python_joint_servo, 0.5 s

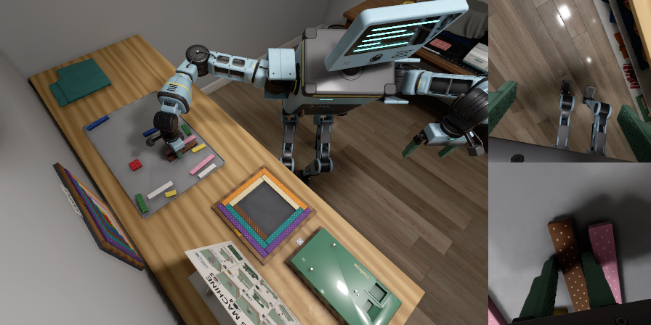R joints 104 109 -82 94 96 -79 35, 294 -680 19, 1 1 -100, -76 -65 -1, 28. L joints 156 37 -92 95 -61 105 -118, 478 183 295, 0 0 -100, 0 -100 0, 110. Torso joints 320. Base. Camera 925 -419 948, -53 3 -85, 2 100 3
right.servo_j([1.807, 1.894, -1.434, 1.645, 1.671, -1.374, 0.616])
right.gripper.move(0.028)
left.servo_j([2.730, 0.642, -1.608, 1.658, -1.065, 1.834, -2.066])
left.gripper.move(0.110)
torso.move(0.320)
base.move(0.000, 0.000, 0.000)

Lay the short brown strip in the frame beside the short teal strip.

right.servo_j([1.807, 1.894, -1.434, 1.647, 1.672, -1.374, 0.617])
right.gripper.move(0.015)
